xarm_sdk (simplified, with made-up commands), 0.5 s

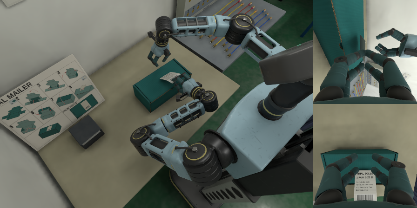R 576 -23 993, 16 0 -99, 0 -100 0, 30, tips 19 -23 131, 19 23 131, -19 23 131, -19 -23 131. L 426 -21 981, 92 -10 -39, 39 -2 92, 0, tips 19 6 130, 19 -6 130, -19 -6 130, -19 5 130. Base. Camera 74 395 1722, 37 -30 -88, -64 -77 -1
right.set_servo_cartesian([576.2, -22.7, 992.7, -179.9, -9.0, -0.2])
right.set_gripper_position(230)
right.move_thumb(18.8, -23.2, 131.0)
right.move_index(18.6, 23.1, 131.0)
right.move_middle(-18.6, 23.0, 131.0)
right.move_ring(-18.6, -22.7, 131.1)
left.set_servo_cartesian([426.1, -20.9, 981.1, 112.7, 1.3, 84.1])
left.set_gripper_position(0)
left.move_thumb(18.6, 6.1, 130.3)
left.move_index(18.6, -5.8, 130.5)
left.move_middle(-18.6, -6.5, 130.2)
left.move_ring(-18.6, 5.5, 130.3)
base.move(0.0, 0.0, 0.0)

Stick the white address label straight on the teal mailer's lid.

right.set_servo_cartesian([576.1, -22.5, 992.6, -179.9, -9.0, -0.2])
right.set_gripper_position(231)
right.move_thumb(18.8, -23.7, 130.5)
right.move_index(18.6, 23.1, 130.4)
right.move_middle(-18.6, 23.2, 131.6)
right.move_ring(-18.6, -22.8, 131.1)
left.set_servo_cartesian([465.6, -19.0, 984.4, 110.9, 1.7, 84.8])
left.move_thumb(18.6, -1.1, 127.1)
left.move_index(18.6, 5.5, 125.4)
left.move_middle(-18.6, 3.8, 125.5)
left.move_ring(-18.6, -4.7, 125.1)
base.move(0.1, 0.1, 0.0)
